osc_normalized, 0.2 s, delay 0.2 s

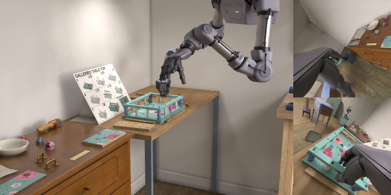R 299 -431 85, 0 3 -100, 62 78 2, 30, tips 15 24 125, 22 69 125, 5 69 125, -11 40 65, -27 37 59. L 466 288 316, 12 34 -93, -88 -40 -26, 96, tips 15 12 123, 26 -105 124, 5 -106 125, -16 -106 122, -40 -102 103. Base. Camera 910 1766 604, -21 -95 -23, -98 22 -1

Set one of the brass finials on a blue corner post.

[-0.009, -0.011, 0.104, -0.001, 0.003, -0.211, 0.29, 0.000, 0.000, 0.000, 0.000, 0.000, 0.000, 0.000, 0.000, 0.000, 0.000, 0.000, 0.000, 0.000, 0.000, 0.000, 0.000, 0.000, 0.000, 0.000, 0.000, 0.000, -1.00, 0.000, 0.000, 0.000, 0.000, 0.000, 0.000, 0.000, 0.000, 0.000, 0.000, 0.000, 0.000, 0.000, 0.000, 0.000, 0.000, 0.000, 0.000]
